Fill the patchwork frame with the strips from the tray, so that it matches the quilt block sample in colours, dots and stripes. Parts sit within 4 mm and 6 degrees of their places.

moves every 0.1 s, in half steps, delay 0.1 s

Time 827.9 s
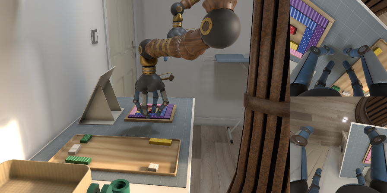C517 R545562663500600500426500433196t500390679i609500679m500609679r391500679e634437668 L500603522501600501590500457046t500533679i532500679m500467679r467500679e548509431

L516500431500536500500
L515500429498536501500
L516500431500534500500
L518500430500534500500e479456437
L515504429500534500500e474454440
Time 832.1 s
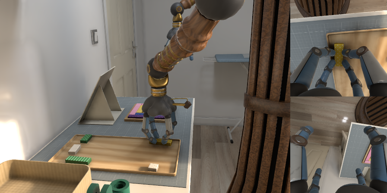C517 R545562662500600500426500433196t500390679i609500679m500609679r391500679e634437668 L507616487500600500549500413034t500527678i527499678m501473679r473501679e540491405

L502500499
L502496499
L502484499
L501470502e493492490
L500458514e491494494
L501452533e493504507
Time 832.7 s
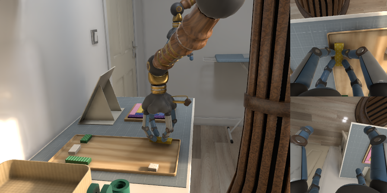C517 R545562662500600500426500433196t500390679i609500679m500609679r391500679e634437668 L507613487500600500549500413033t500527678i527499678m502474679r473502679e539490403

L500458560500498500500e491526530
L498470586e488546554
L499482599500498500500e486556572
L498492600498498501500e487556581
L498498600498496501500e491556588
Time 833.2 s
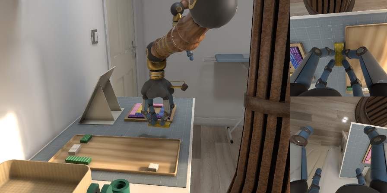C517 R545562663500600500426500433196t500390679i609500679m500609679r391500679e634437668 L506603508500600500551500414033t500527678i527499678m502474679r473502679e536500417

L499498599
L498498598500498500500
L499498599500498500500
L499498599500498500500
L498498598500498500500
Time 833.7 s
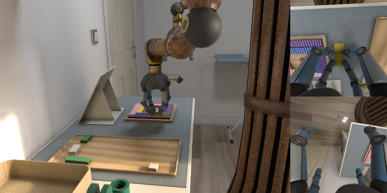C517 R545562662500600500426500433196t500390679i609500679m500609679r391500679e634437668 L505603536501600499553499415033t500527678i527499678m502474679r473502679e537513442

L497500599500498500500
L497498599501498502500
L498498598499496503500
L498498598
L499500599
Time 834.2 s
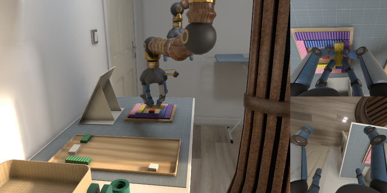C517 R545562663500600500426500433196t500390679i609500679m500609679r391500679e634437668 L504603562501600499555498416033t500527678i527499678m502474679r473502679e540519465

L499504595501498502500
L498510583
L496518565501498502500
L499520542
L499520520
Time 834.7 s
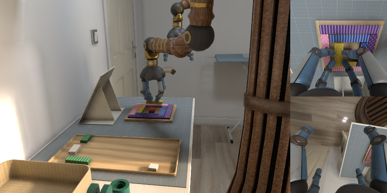C517 R545562663500600500426500433196t500390679i609500679m500609679r391500679e634437668 L504607588501600498556498417033t500527678i527499678m502474679r473502679e546519496

L499512506
hold
hold
hold
hold
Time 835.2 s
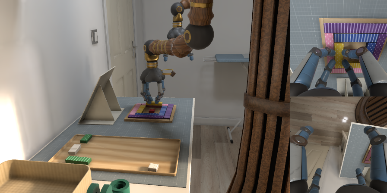C517 R545562663500600500426500433196t500390679i609500679m500609679r391500679e634437668 L504609589500600499556499417033t500527678i527499678m502474679r473502679e546519497

hold
L499498496
hold
L499500496
hold
hold
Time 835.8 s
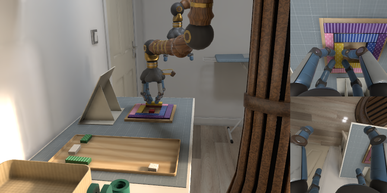C517 R545562663500600500426500433196t500390679i609500679m500609679r391500679e634437668 L503609589500600499556499417033t500527678i527499678m502474679r473502679e546519496

hold
L497500499498498494500
L496504501498498489500
L496506501498500489500
L497506499499500491500
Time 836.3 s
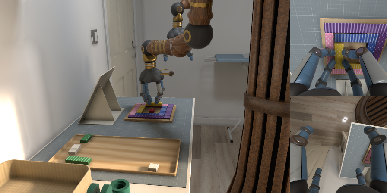C517 R545562663500600500426500433196t500390679i609500679m500609679r391500679e634437668 L503610590506600497556494418033t500527678i527499678m502474679r473502679e546518501

L499506498
L499504496
L497502495
L494502499501500502500
L497504499502500506500
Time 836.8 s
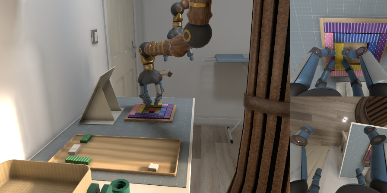C517 R545562663500600500426500433196t500390679i609500679m500609679r391500679e634437668 L502611590508600497557493418033t500527678i527499678m502474679r473502679e546518502

L502506499501500509500
L504508499503500508500
L507508503502500506500
L504504499501500504500
hold
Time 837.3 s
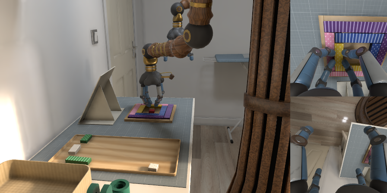C517 R545562663500600500426500433196t500390679i609500679m500609679r391500679e634437668 L503614590502600498557497418033t500527678i526499678m502474679r473502679e546518500

hold
Lt500499499i498501499m498503498r504498498
Lt500502500i501501500m498499499r500498499
Lt500505501i505501501m498495500r496498500
Lt500506501i506501501m498494501r494498500
Lm499494501
Lm500497500
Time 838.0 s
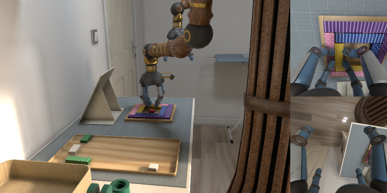C517 R545562663500600500426500433196t500390679i609500679m500609679r391500679e634437668 L503614590502600498557498418043t500532679i531500679m500469679r469500679e546518500

Lm500498500
hold
hold
L501484497
L498470494
L490462478
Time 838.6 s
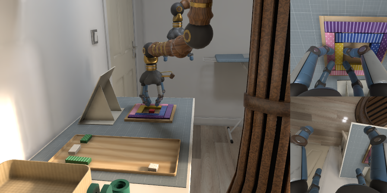C517 R545562663500600500426500433196t500390679i609500679m500609679r391500679e634437668 L503611591501600498557498418046t500533679i532500679m500467679r467500679e546518500

L478460457
L465468434
L456478414500502500500
L451488405
L451496405
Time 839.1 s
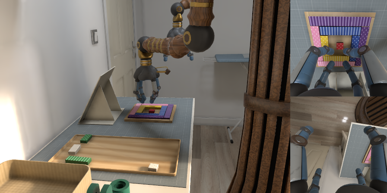C517 R545562663500600500426500433196t500390679i609500679m500609679r391500679e634437668 L493603572501600499556498417046t500533679i532500679m500467679r467500679e543520482

L452500407e485498438
L452500407500502500500e482496437
L450500408
L451500405
L452498407500502500500
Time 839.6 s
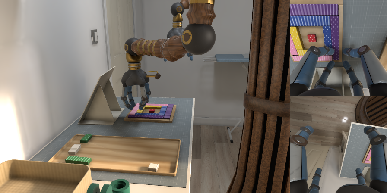C517 R545562663500600500426500433196t500390679i609500679m500609679r391500679e634437668 L480603547501600499555498417046t500533679i532500679m500467679r467500679e540519464

L454500406
L453500409e495490453
L452500407
L452500407500502500500
L453500409
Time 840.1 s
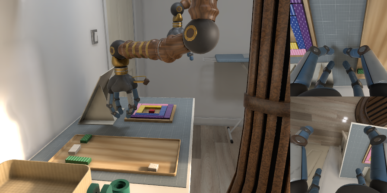C517 R545562663500600500426500433196t500390679i609500679m500609679r391500679e634437668 L466603522501600499554498416046t500533679i532500679m500467679r467500679e539516450

L453498409501502502500e495490465
L454498406e494488466
L455500408e494490473
L453500409e492490477
L454498410501502502500
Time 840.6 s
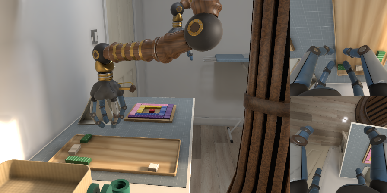C517 R545562662500600500426500433196t500390679i609500679m500609679r391500679e634437668 L453603497501600500553499415046t500533679i532500679m500467679r467500679e538512441

L453498409
L453500409
L456500409
L455500408498502501500
L454504410
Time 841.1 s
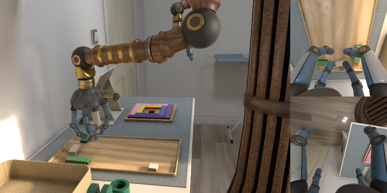C517 R545562662500600500426500433196t500390679i609500679m500609679r391500679e634437668 L440603471501600500552499414046t500533679i532500679m500467679r467500679e534509434

L460510423501502502500
L469516436
L479520458
L490520478
L499512491
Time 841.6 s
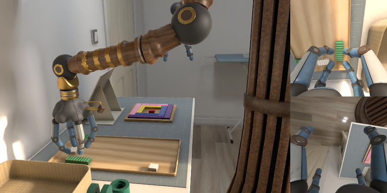C517 R545562662500600500426500433196t500390679i609500679m500609679r391500679e634437668 L432608457501600501551500414046t500533679i532500679m500467679r467500679e528507431

hold
hold
hold
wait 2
L503498501
L504498502
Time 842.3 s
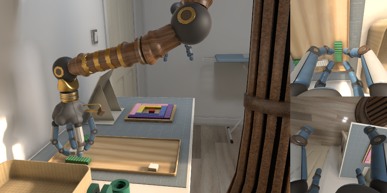C517 R545562662500600500426500433196t500390679i609500679m500609679r391500679e634437668 L432609456500600500551500414046t500533679i532500679m500467679r467500679e528507431

hold
hold
hold
L500514500
L498528501498498501500
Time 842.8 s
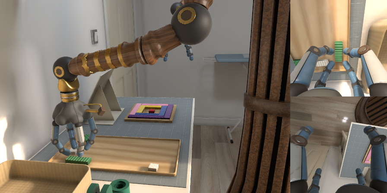C517 R545562662500600500426500433196t500390679i609500679m500609679r391500679e634437668 L432610457500600500551500414046t500533679i532500679m500467679r467500679e528507431

L500530500
L503524501
L503516501
L503508501
L502502499
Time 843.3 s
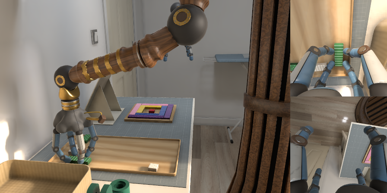C517 R545562662500600500426500433196t500390679i609500679m500609679r391500679e634437668 L432616457500600500552500414046t500533679i532500679m500467679r467500679e526507433

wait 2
Lt500497500i497500500m500503500r503500500
Lt500495500i495500500m500505500r505500500
Lt500495500i495500500
Lt500499500i498500500m500505500r505500500
Lt500497498i496500498m500503498r503500498
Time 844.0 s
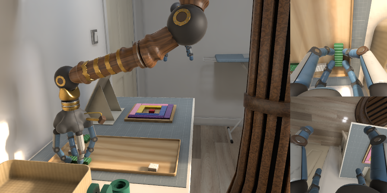C517 R545562662500600500426500433196t500390679i609500679m500609679r391500679e634437668 L432616457500600500552500414039t500529679i529500679m500471679r471500679e526507433

Lt500496498i495500498m500504498r504500498
Lt500495498i494501498m500504498r504499498
Lt500497499
Li496501498
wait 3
L502496499
L502482499
L504468502501502502500
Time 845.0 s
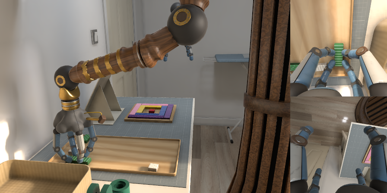C517 R545562662500600500426500433196t500390679i609500679m500609679r391500679e634437668 L432616457500600500552500414034t500526678i527499678m501473678r472501678e526507433

L513456513501506502500
L523450528500510500500
L537456552499520498500
L549470573499528498500
L556484583500532500500
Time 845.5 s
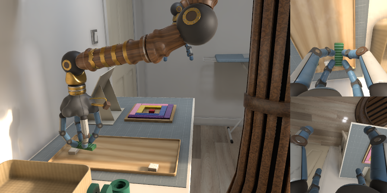C517 R545562662500600500426500433196t500390679i609500679m500609679r391500679e634437668 L439604468499600499539500408034t500527678i527499678m501473678r473501678e533507430

L560492585502532499500
L560496585501532497500
L558498586501534497500
L558500586502534499500
L559500584502532499500e487502506
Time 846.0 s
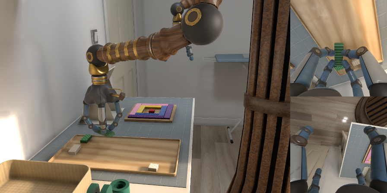C517 R545562662500600500426500433196t500390679i609500679m500609679r391500679e634437668 L455603492499600500508500400034t500527678i527499678m501473678r473501678e535507430

L560498585500532500500e482504510
L560498585500532500500e481506518
L557500585501532497500
L557500585501532497500
L559498584502532499500
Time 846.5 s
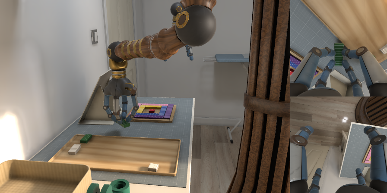C517 R545562662500600500426500433196t500390679i609500679m500609679r391500679e634437668 L469603514499600499480499402034t500527678i527499678m501473678r472501678e532508432

L559498584500532500500
L559498584500532500500
L558498586502532499500e486516551
L557500585502532499500e488516554
L557500585500532500500e495518561
